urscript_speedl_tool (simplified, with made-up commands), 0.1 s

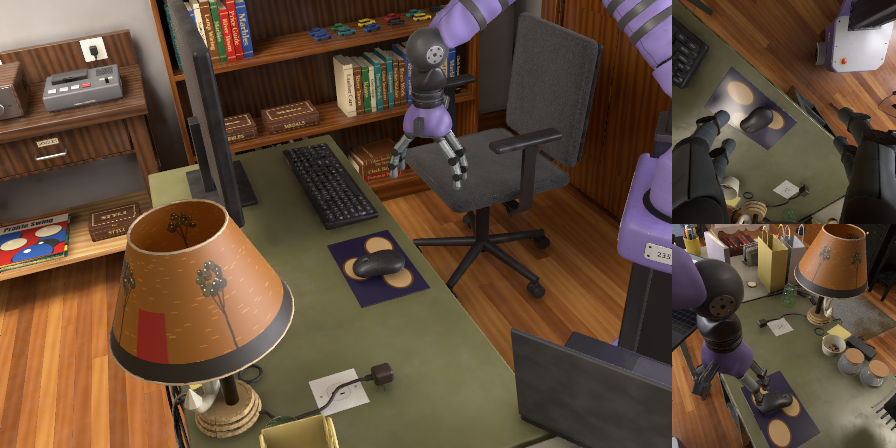R 124 633 1150, -1 100 -1, 87 1 -49, 119, tips 18 -67 147, 18 67 147, -18 67 147, -18 -67 147. Camera 844, -5 54 84, 100 10 0

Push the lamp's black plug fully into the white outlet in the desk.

speedl(in_tool([-0.192, 0.068, 0.044, 0.07, -0.23, 0.35]), a=5)
rq_move(49)
set_thumb([0.000, 0.035, -0.007])
set_index([0.000, -0.038, -0.008])
set_middle([0.000, -0.038, -0.008])
set_ring([0.000, 0.038, -0.008])
